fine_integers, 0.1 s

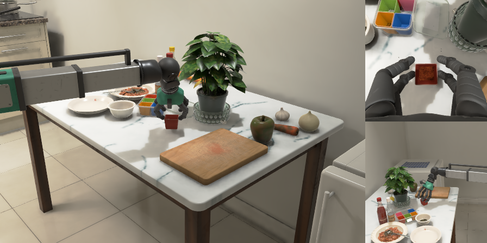R 166 834 68, -40 40 -83, 71 70 -1, 45, tips 18 -30 147, 18 30 147, -18 32 147, -18 -32 147. Camera 1136 -6 588, -67 62 -40, 68 74 0
16621,83419,6819,-9954,-23723,-2994,4457,1842,-3030,14667,1842,3027,14680,-1842,3169,14687,-1842,-3212,14719

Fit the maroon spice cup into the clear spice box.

16626,83411,9815,-9921,-23644,-3028,4490,1842,-3056,14693,1842,3064,14687,-1842,2955,14673,-1842,-2854,14694
